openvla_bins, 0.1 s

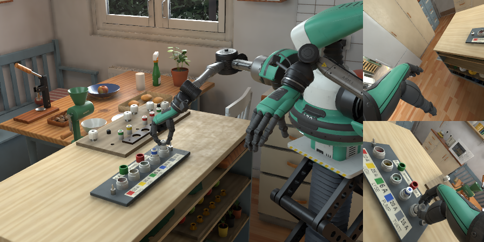R -67 75 1599, 2 92 38, -100 0 7, 15, tips 15 31 125, 24 60 125, 6 61 125, -10 43 56, -22 42 51. L 214 44 1070, 2 93 38, 87 -21 45, 96, tips 15 12 123, 21 -106 124, 4 -106 125, -13 -107 122, -28 -104 102. Base. Camera 747, -2 -93 -38

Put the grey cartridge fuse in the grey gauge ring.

128 129 128 128 128 128 1 128 128 128 128 128 128 128 128 128 128 128 128 128 128 128 128 128 128 128 128 128 255 128 128 128 128 128 128 128 128 128 128 128 128 128 128 128 128 128 128
